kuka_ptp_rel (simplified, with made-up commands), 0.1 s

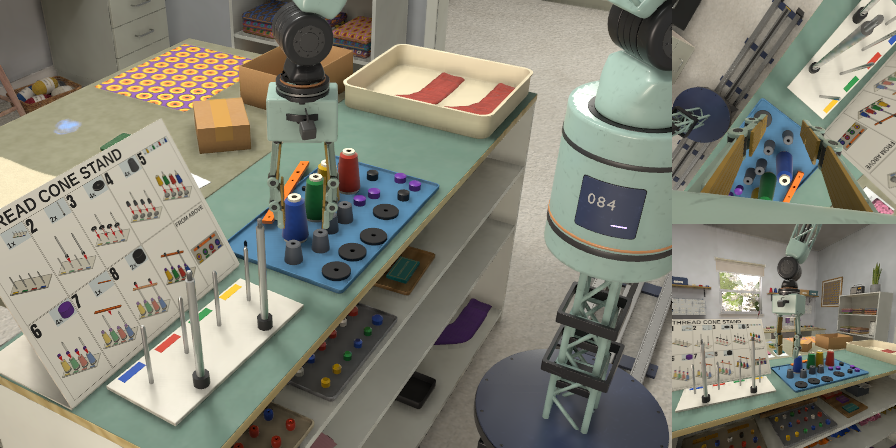R joints 42 41 115 2 24 106, 552 -463 160, 2 0 -100, 51 -86 1, 68. Torso joints 277. Base. Camera 1592 202 931, -73 -42 -54, -50 87 1

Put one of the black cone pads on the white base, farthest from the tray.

PTP_REL {A1 1.29, A2 -0.10, A3 1.78, A4 -0.46, A5 -1.64, A6 -4.70}
